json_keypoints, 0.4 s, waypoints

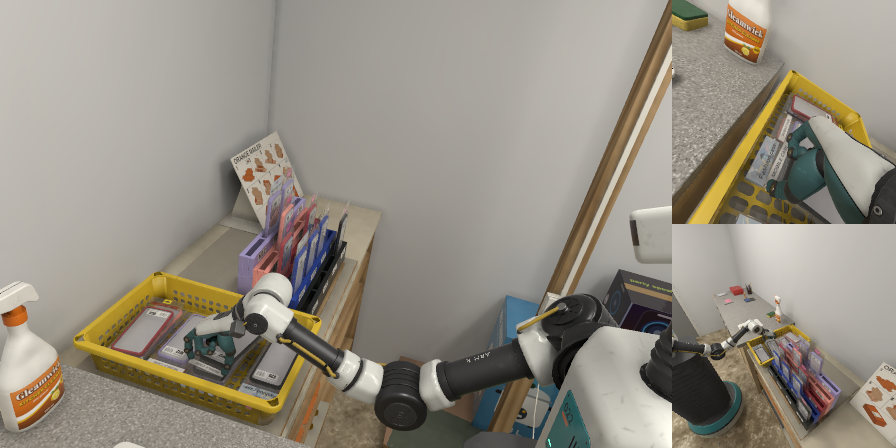R 660 -234 924, 4 13 -99, 99 -11 3, 44, tips 15 11 124, 21 42 63, 2 97 126, -10 38 59, -21 38 54. Base. Camera 368 437 1650, 9 -89 -45, -98 -17 13
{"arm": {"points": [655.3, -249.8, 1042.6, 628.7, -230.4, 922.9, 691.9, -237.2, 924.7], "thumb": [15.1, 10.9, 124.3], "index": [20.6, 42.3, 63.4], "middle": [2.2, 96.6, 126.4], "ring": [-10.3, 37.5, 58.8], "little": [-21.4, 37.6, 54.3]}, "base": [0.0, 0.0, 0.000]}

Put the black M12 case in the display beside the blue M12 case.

{"arm": {"points": [638.9, -249.2, 1066.0, 619.4, -214.1, 950.3, 668.8, -214.7, 952.3], "thumb": [13.7, 22.5, 123.9], "index": [20.7, 41.9, 63.7], "middle": [2.3, 87.5, 126.5], "ring": [-10.2, 37.8, 59.1], "little": [-20.6, 37.4, 54.4]}}
